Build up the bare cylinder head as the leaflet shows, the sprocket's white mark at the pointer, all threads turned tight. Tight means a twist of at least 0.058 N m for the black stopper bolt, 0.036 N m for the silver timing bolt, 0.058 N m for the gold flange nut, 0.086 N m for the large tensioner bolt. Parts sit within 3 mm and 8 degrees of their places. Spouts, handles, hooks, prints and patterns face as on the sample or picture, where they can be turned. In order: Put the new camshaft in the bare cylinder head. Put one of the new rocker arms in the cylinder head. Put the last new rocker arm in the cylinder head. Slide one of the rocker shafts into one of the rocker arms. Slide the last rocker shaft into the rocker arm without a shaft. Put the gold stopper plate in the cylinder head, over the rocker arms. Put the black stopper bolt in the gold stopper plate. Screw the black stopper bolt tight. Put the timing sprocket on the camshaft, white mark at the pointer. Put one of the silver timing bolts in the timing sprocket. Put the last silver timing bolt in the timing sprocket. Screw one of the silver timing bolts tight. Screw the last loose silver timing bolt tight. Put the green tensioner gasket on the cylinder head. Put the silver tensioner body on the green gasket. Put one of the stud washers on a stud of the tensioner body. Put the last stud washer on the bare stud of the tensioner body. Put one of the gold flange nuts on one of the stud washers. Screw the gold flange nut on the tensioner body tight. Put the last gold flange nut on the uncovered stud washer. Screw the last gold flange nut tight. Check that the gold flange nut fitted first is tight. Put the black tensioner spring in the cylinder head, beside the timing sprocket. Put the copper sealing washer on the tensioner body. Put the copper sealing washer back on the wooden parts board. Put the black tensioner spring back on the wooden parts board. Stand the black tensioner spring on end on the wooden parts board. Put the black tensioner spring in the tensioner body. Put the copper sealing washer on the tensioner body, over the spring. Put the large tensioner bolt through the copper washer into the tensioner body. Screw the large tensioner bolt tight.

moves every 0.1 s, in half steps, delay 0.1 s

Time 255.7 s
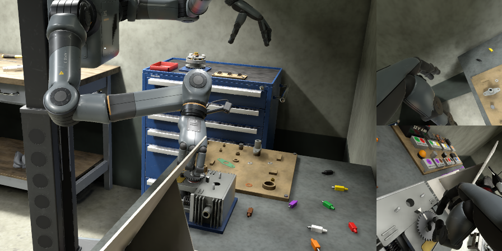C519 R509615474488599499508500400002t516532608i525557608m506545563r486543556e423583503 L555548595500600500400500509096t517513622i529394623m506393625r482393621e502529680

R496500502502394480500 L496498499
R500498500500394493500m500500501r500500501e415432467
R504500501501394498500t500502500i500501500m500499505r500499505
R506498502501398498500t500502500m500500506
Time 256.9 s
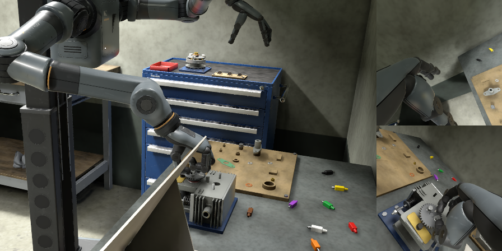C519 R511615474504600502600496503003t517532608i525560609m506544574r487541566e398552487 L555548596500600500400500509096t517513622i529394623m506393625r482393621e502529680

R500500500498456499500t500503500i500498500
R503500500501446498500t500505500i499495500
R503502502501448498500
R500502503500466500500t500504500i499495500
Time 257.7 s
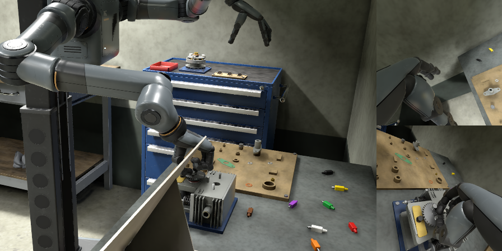C519 R511616475504600504590495543000t517536607i525557609m506544574r487541566e405553486 L555548595500600500400500509096t517513622i529394623m506393625r482393621e502529680

R498502499500564500500t501507497i499493496m500500497r500500497e456504510
R497502500500578500500m500500497r500500497e453530521
R497500500500584500500m500500497
R499500502500586500500m500500497r500500497
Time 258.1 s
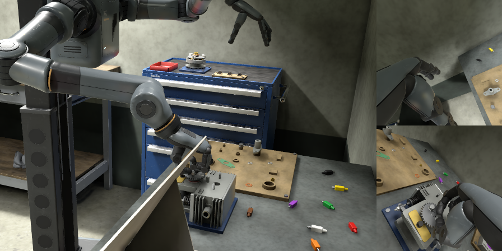C519 R510616474504600502600495505000t517536607i525557608m506544570r487541562e398555488 L555548596500600500400500509096t517513622i529394623m506393625r482393621e502529680

R499500502498592499500
R500500500498602499500m500500497r500501497
R500500500498608499500
R498500499498608499500
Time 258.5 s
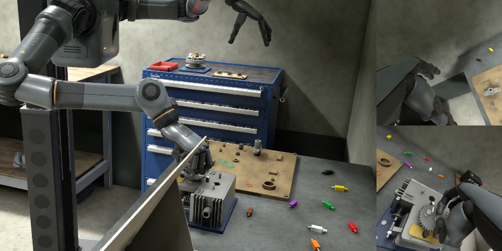C519 R510616474505600499581496442000t517536607i525557608m506544567r487541558e397570496 L555548595500600500400500509096t517513622i529394623m506393625r482393621e502529680

R498500499498606499500m500501498r500501499
R498500499497602500500t501506498i499494497
R500498500499568502500t501502499i500498499m500499500
R500498500499528502500t500500499i500501500m500499501r500499501
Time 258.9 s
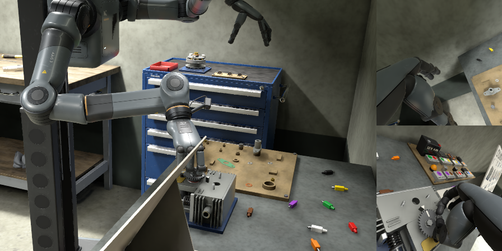C519 R509616475503600495517495402000t517535607i525556608m506545564r486542557e414585505 L555548596500600500400500509096t517513622i529394623m506393625r482393621e502529680

R498498499t500499500i500502500
R498496499500494500500t500498500i500503500
R501498498500458500500i500503500
R501500498500418500500e419460465
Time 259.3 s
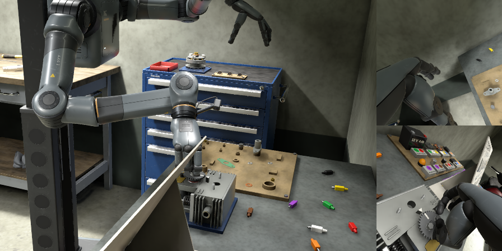C519 R509615475502600495507494400000t517534607i525558608m506544565r487541558e417586506 L555548595500600500400500509096t517513622i529394623m506393625r482393621e502529680

R501500498500398500500m500500502r500500501
R500498500500394500500
R500498500501392498500m500500501
R503498500501392498500m500500502r500500502e455406453
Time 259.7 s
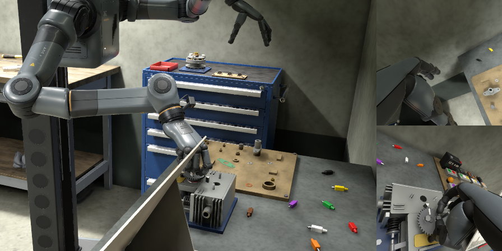C519 R510615474504600497567495426002t517532607i525560608m506544566r487541558e401576499 L555548595500600500400500509096t517513622i529394623m506393625r482393621e502529680

R504498501501402498500i500501500m500500505r500499504
R503498500501410498500t501500500m500500506r500499505
R503500500501414498500t501505501i500496501m500500506r500499506e527430465
R501498498501416498500
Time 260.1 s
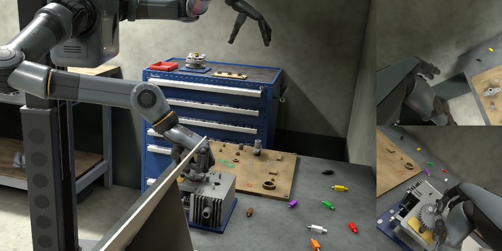C519 R510616474504600501599496490003t517533607i525560608m506543571r487541562e396556489 L555548595500600500400500509096t517513622i529394623m506393625r482393621e502529680

R503498500501422498500t500504500i500495500
R503498502501446498500t500500499i500499499
Rt501503497i500496496m500500498r500500498
Rt501506496i500495496m500500497r500500497
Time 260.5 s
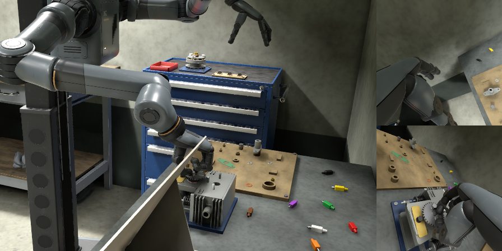C519 R511616475504600504591495541000t517535608i525557610m506543575r487540566e405553486 L555548595500600500400500509096t517513622i529394623m506393625r482393621e502529680

R500500500500502500500t501503498i500497498m500500497r500500497
R500498500i500498499m500500497r500500497
R500498500500506500500t501502499m500500497r500500497
R498500499500532500500t501503499m500500497r500500497
